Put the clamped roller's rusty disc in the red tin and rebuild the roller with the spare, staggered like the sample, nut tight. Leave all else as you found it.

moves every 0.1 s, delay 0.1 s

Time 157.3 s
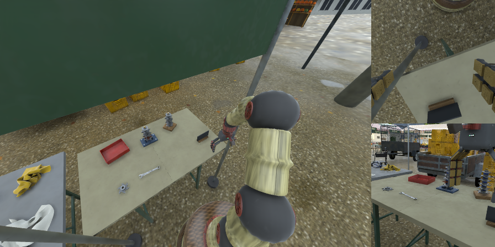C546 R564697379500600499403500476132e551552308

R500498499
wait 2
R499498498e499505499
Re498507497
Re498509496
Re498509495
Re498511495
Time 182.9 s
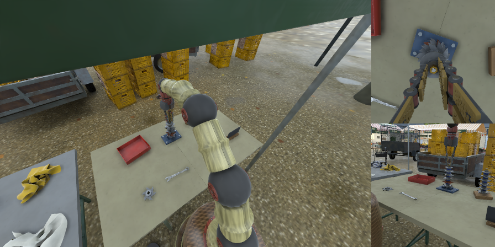C546 R469662418499600500559501581014e511565325

hold
hold
hold
hold
hold
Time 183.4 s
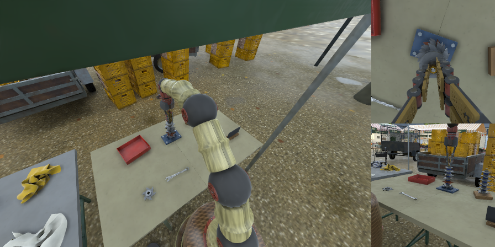C546 R469662418499600500559500581012e510565325

R501498498500496500500
R502498498501478500500
R502498498501458500500
R502498498500448499500
R502498499500446499500
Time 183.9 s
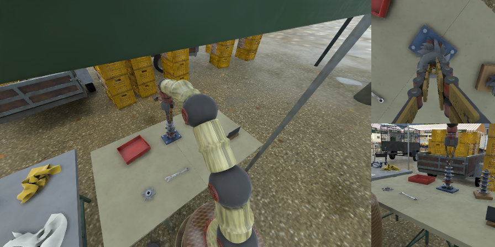C546 R469662418500600500510500599011e511564325

R502498499500446500500
R502498499500446500500
R502498499501447500500
R502498499501447500500
R502498499501447500500
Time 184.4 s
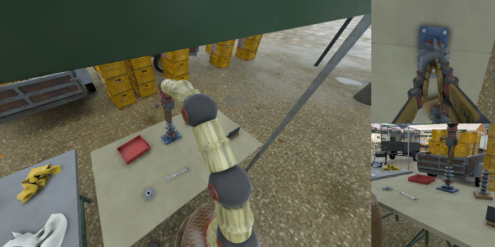C546 R469662418499600500421499561011e511564325

R502498499500447500500
R502498499501447499500
R502498499501446499500
R501498499501446500500
R501498499500447500500
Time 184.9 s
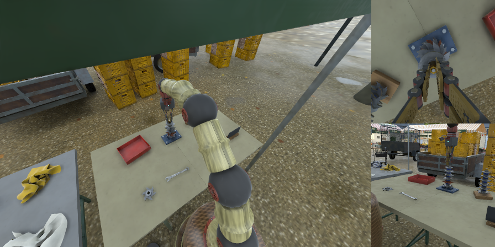C546 R469662418499600500406500466011e511564325

R501498499500447499500
R501498499501447499500
R501498499501447500500
R501498499501446500500
R501498499501446500500
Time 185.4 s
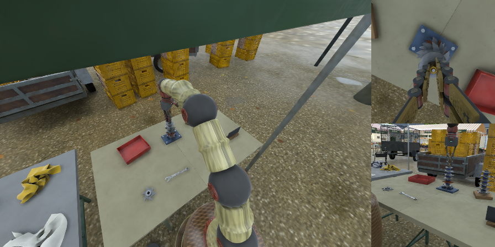C546 R469662418500600500479500402011e511565325

R501498499501447500500
R501498499501447500500
R501498499501447500500
R501498499501447500500
R501498498501447500500
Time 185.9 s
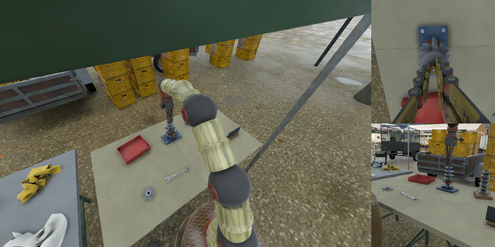C546 R469662418499600499571500429011e510565325

R501498498501446500500
R501498498501450500511
R501498498501469500500
R501498499501489500500
hold
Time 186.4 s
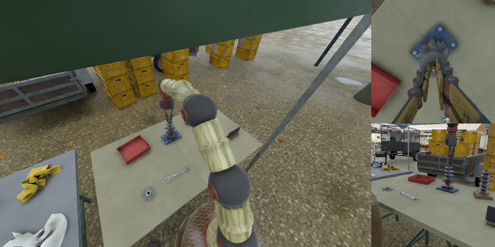C546 R469662418500600500600500490015e510565325

hold
hold
R502498499500504500500
R502498499500523500500
R502498499500542501500
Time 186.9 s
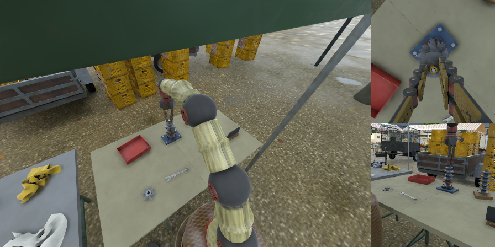C546 R469662418500600500597500476022e510565325

R501498499500551501500
R502498499499553500500
R501498500499554500500
R501499500500554500500
R502499499500553501500
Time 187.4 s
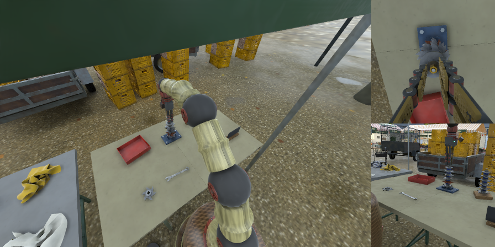C546 R469662418500600500533500406022e510565325

R502498498500553501500
R502497499499553500500
R502498499499553500500
R501499500500553500500
R502499499500554501500
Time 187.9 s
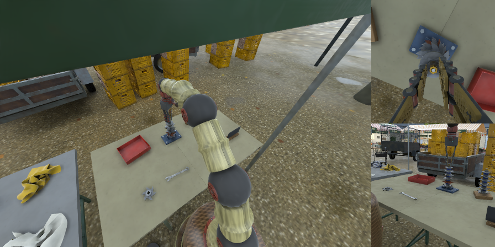C546 R469662418500600500438500421022e510565325

R502498498500554501500
R502498498499553500500
R501498499499553500500
R501498499500553500500
R501498499500553501500
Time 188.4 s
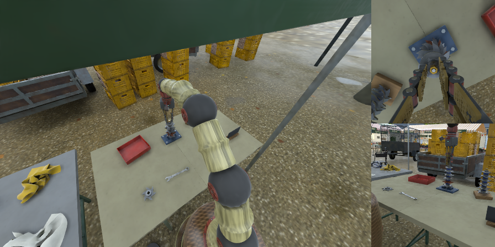C546 R469662418500600500401500511022e510565325

R501498498500553501500
R502498499500553500500
R501498499500553500500
R501498499500554501500
R501498498500554501500
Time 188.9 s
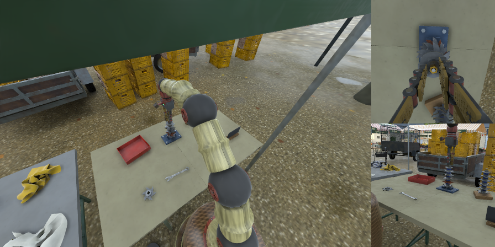C546 R469662418500600500456500590022e511565325

R501498499499553501500
R501498499499553501500
R501498499500553500500
R501498499500550500500
R501498499500531500500
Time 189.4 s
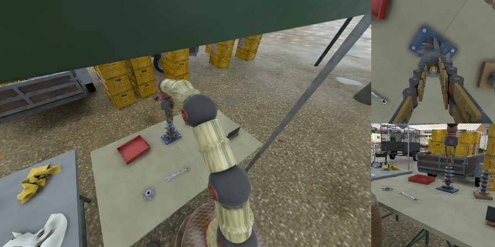C546 R469662418500600500551500586022e510565325

R501498499500511500500
hold
hold
R502498499500499500478
hold
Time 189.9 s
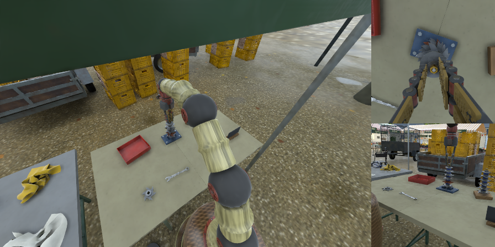C546 R469662418500600500558500581022e510565325

hold
hold
R501499499
hold
hold
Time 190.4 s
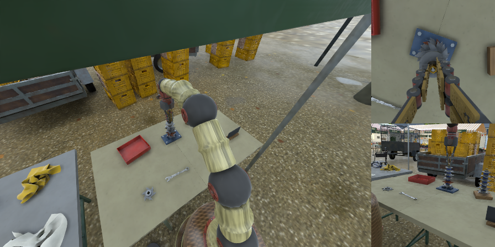C546 R469662418500600500558500581013e510565325

hold
hold
hold
R501498499500497501500
R501498499500478501500
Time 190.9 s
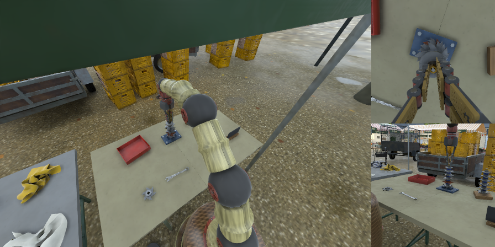C546 R469662418500600500557500582012e510565325

R501498499500458500500
R501498498500448500500
R501498498501447500500
R501498498501447500500
R501498498500447500500
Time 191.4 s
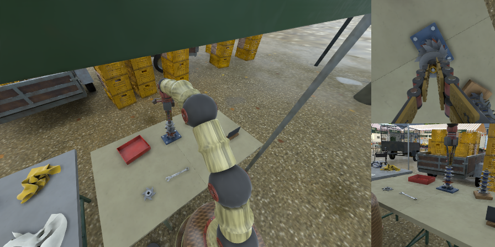C546 R469662418500600501470499595012e510564325

R501498498500446500500
R502498498500446500500
R502498498500447500500
R502498498500447500500
R502498498500447500500
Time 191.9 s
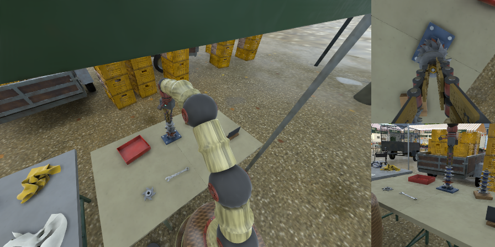C546 R469662418499600500403499525012e511564325

R502498498501447499500
R502498498501446499500
R502498499500446500500
R502498499500447499500
R502498499500447499500
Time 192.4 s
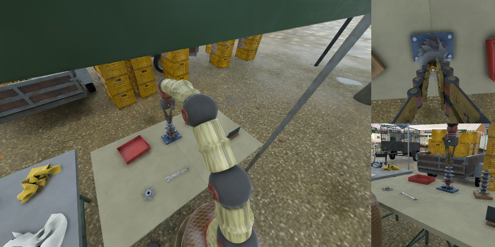C546 R469662418499600500427500432012e511565325

R502498499500447499500
R502498499501447500500
R502498499501447500500
R502498499501446499500
R501498499501446499500
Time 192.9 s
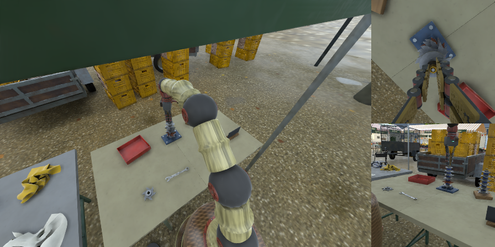C546 R469662418499600500519500402012e511565325

R501499499501447500500
R501498499501447500500
R501498499501447500500
R501498499501447500500
R501498499501450500510
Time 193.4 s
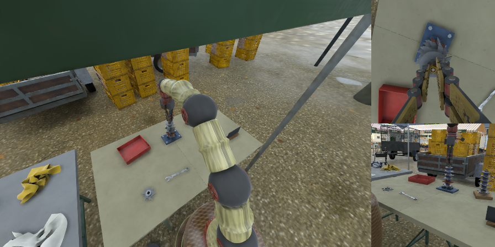C546 R469662418500600500593500463012e510565325

R501498499501469500500
R501499499501489500500
hold
hold
hold
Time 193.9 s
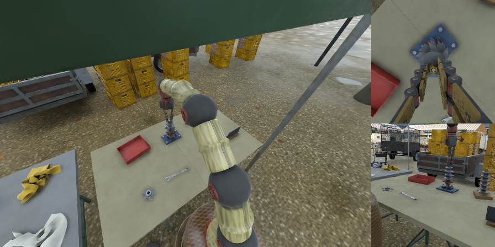C546 R469662418500600500600500490022e510565325

R502497499500504500500
R502497499500522500500
R501498500499542501500
R501499500499552501500
R502499500500554500500
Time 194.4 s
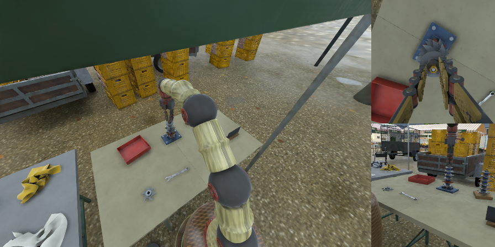C546 R469662418499600500581500441022e510565325

R502498499500553500500
R501498498500553500500
R502498499499553500500
R502498499499553501500
R502498500500554501500
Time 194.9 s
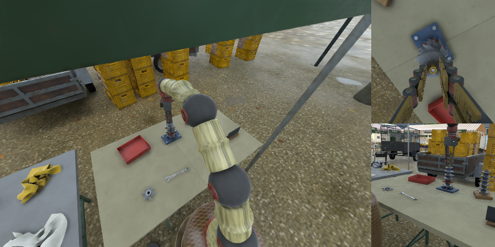C546 R469662418500600500494500400022e511565325

R502498499500554500500
R501498499500553500500
R501498499500553500500
R502498498499553501500
R502498498499553501500
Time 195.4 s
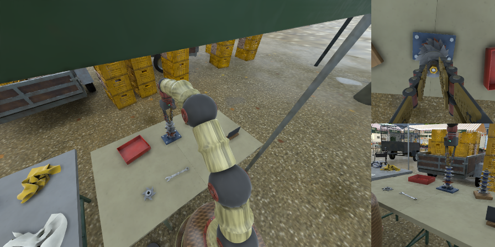C546 R469662418500600500412500452022e511565325

R502498499500553500500
R501498499500553500500
R500498499500554501500
R501498499500554501500
R502498499499553501500
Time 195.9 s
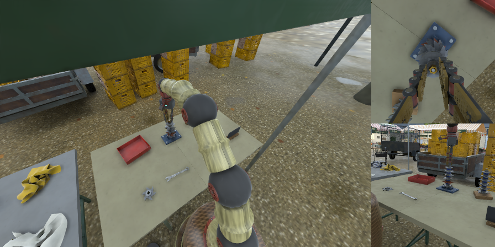C546 R469662418500600500413500549022e511564325

R502498498499553501500
R501499499500553500500
R501499499500553500500
R500498499500553500500
R501498499500553501500
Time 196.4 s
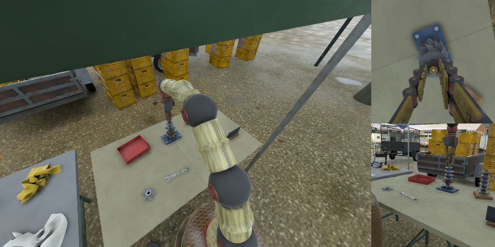C546 R469662418500600500494500600022e510565325

R501498499500554501500
R501498499499550501500
R501498499499531500500
R501498499500511500500
R501498499
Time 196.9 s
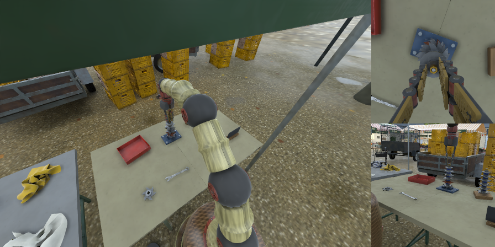C546 R469662418500600500559500581022e510565325

hold
R502498499500499500478
hold
hold
hold
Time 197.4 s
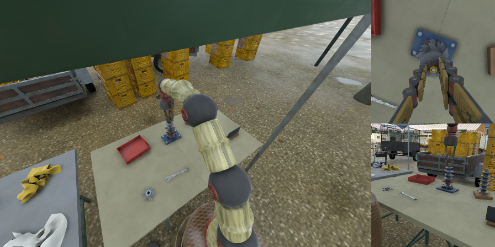C546 R469662418500600500558500581018e510565325

hold
hold
hold
hold
hold
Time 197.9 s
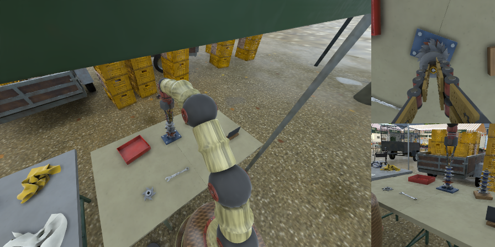C546 R469662418500600500558500581011e511565325

hold
R501498499500497500500
R501498499500479500500
R502498499500460500500
R502498499501451500500
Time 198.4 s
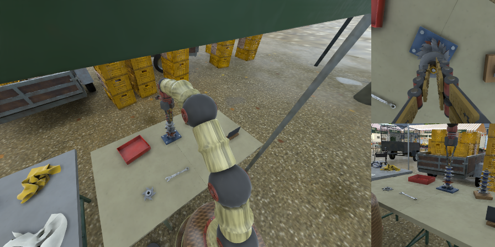C546 R469662418500600500531500595011e510565325

R502498499501449500500
R502498499501449500500
R502498499501449500500
R502498499501449499500
R502498499501449499500
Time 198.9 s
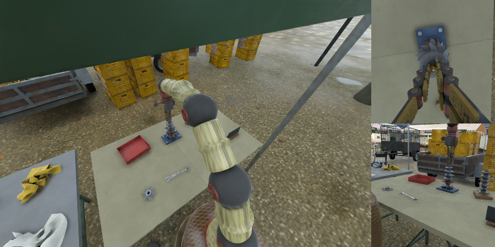C546 R469662418500600500439500579011e511564325

R502498499500449500500
R502498499500449500500
R502498499501449500500
R502498499501449500500
R501498499500449499500
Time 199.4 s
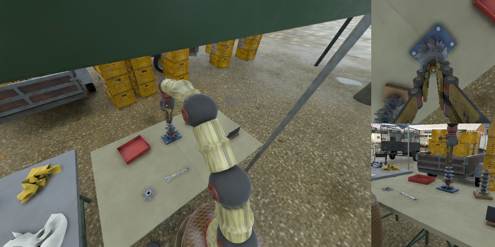C546 R469662418499600500400499495011e511564325

R501498499500449499500
R501498499501449500500
R501498499501449500500
R501498499501449500500
R501498499501449500500
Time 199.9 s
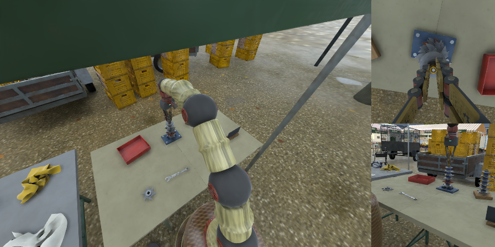C546 R469662418500600500447500415011e511565325

R501498499501449500500
R501498499501449500500
R501498499501449500500
R501498499501449500500
R501498499501449500500
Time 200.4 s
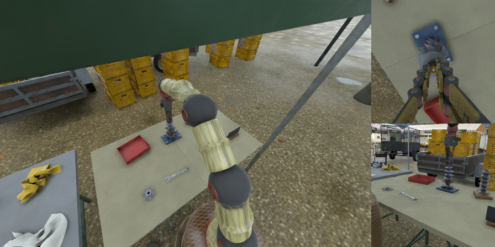C546 R469662418499600500539500408011e511565325

R501498499501449500500
R501498499501450500500
R501498499501450500500
R501498498501449500500
R501498498501452500500
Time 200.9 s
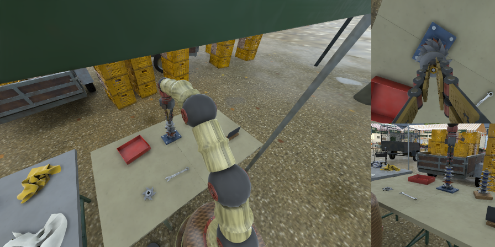C546 R469662418500600500598500479011e510565325

R502496499501470500500
R502495499
R501495499
R501497499
hold
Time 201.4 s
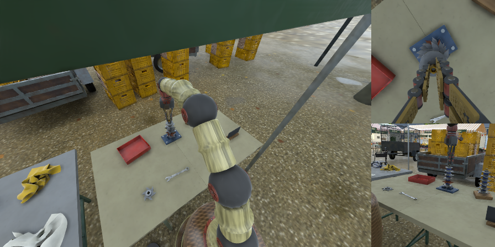C546 R469661418500600500600500505011e510564325

hold
R502487499
R503476498500502500500
R510470492500509500500
R520474485500515500500
R530482477500517501500
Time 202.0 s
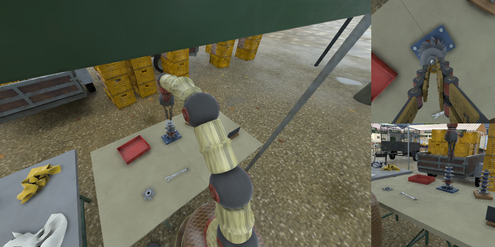C546 R471652416500600501600500496011e514559320

R536492472499517500500
R537500471499518500500
R536504473499518500500
R534509474499517499500
R531512476499517499500
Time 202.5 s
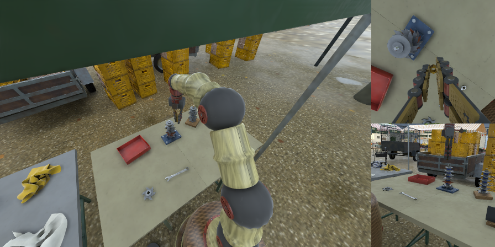C546 R489651402499600501593501463011e524548306

R528515479500518500500
R526518480500518500500
R524522482499517500500
R522525484499517500500
R518528486500518499500
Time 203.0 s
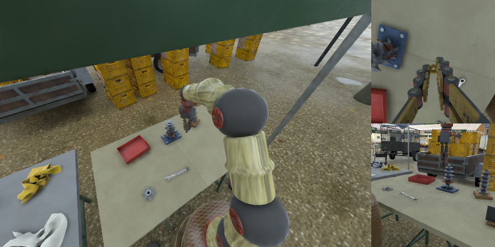C545 R503662392499600500576501435011e529546301

R516530487500518499500
R514532489500517500500
R513534490500517500500
R511538492500518500500
R509540494500518500500
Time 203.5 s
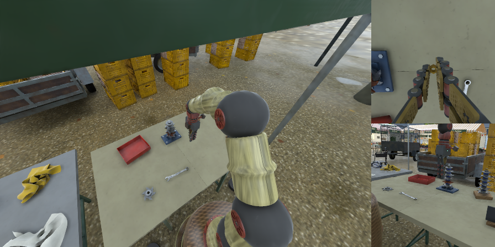C546 R510680386500600500550500414011e530550304

R507541495500517500500
R505541495501516500500
R503536496501514500500
R502530497500511500500
R501522499500508500500
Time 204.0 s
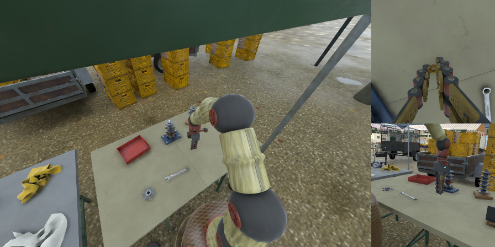C546 R513702383500600500522500403011e528558314

R501517499500505500500
R501511500501502501500
R501507499501500501511
hold
R501500499500500500500
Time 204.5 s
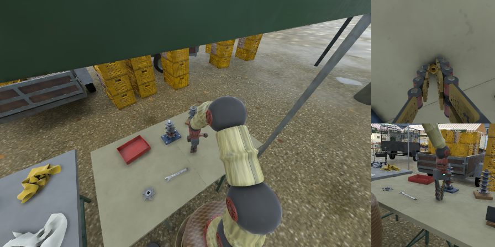C546 R513710383499600500516500401011e528561317

hold
hold
hold
hold
hold
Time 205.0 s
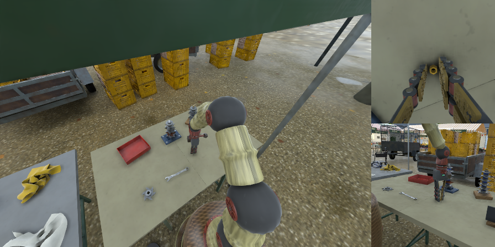C546 R513710383500600500516500401022e528561317

R501487499
R501475499500501500518
R500462500500505500500
R499454500500510500500
R498451502500514500500
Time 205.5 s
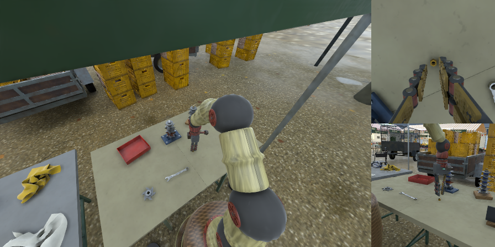C546 R513696383500600501509501400026e529554309

R496453503499516500500
R493456505499517500500
R491459508500518500500
R489462509500518500500
R487465510499518501500
